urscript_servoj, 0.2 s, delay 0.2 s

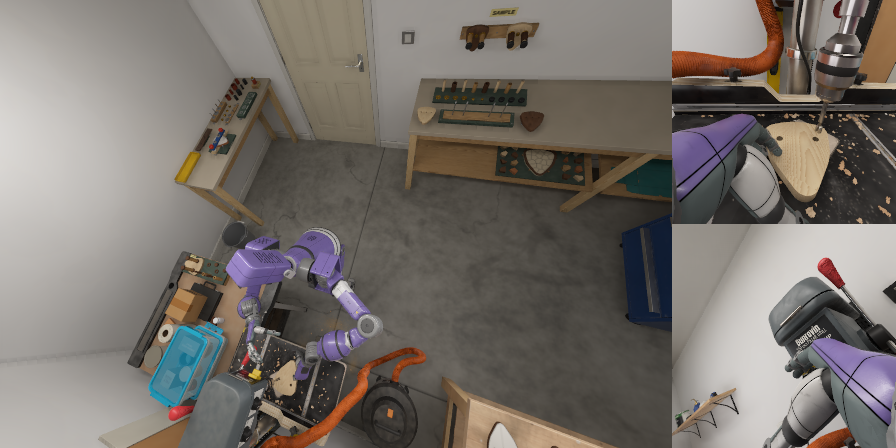R joints 81 13 -31 136 27 -60 91, 422 92 525, 13 99 -8, 85 -7 52, 96, tips 15 -12 123, 21 106 124, 4 106 125, -13 106 121. L joints 140 64 -117 122 65 -40 96, 523 139 236, 6 -58 -81, -98 -18 5, 56, tips 15 2 125, 14 -95 125, 6 -43 74, -10 -40 66. Torso joints 418. Base. Camera 180 548 1553, -30 -31 -90, -30 93 -21
servoj([1.4053, 0.2198, -0.5390, 2.3754, 0.4761, -1.0490, 1.5951]) # right
rq_move(0) # right
set_thumb([0.015, -0.012, 0.123]) # right
set_index([0.021, 0.106, 0.124]) # right
set_middle([0.004, 0.106, 0.125]) # right
set_ring([-0.013, 0.106, 0.121]) # right
servoj([2.4395, 1.1195, -2.0369, 2.1308, 1.1263, -0.6928, 1.6706]) # left
rq_move(106) # left
set_thumb([0.015, 0.002, 0.125]) # left
set_index([0.014, -0.095, 0.125]) # left
set_middle([0.006, -0.043, 0.074]) # left
set_ring([-0.010, -0.040, 0.066]) # left
set_torso([0.418])
set_base([0.000, 0.000, 0.0000])

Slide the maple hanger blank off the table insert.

servoj([1.2065, 0.2569, -0.5950, 2.4490, 0.4017, -1.1608, 1.6815]) # right
set_thumb([0.015, -0.013, 0.123]) # right
set_middle([0.004, 0.107, 0.125]) # right
set_ring([-0.013, 0.107, 0.121]) # right
servoj([2.3894, 1.1055, -2.0318, 1.8097, 1.6992, -0.5435, 0.9288]) # left
rq_move(82) # left
set_thumb([0.015, 0.008, 0.125]) # left
set_index([0.015, -0.102, 0.125]) # left
set_middle([0.006, -0.043, 0.075]) # left
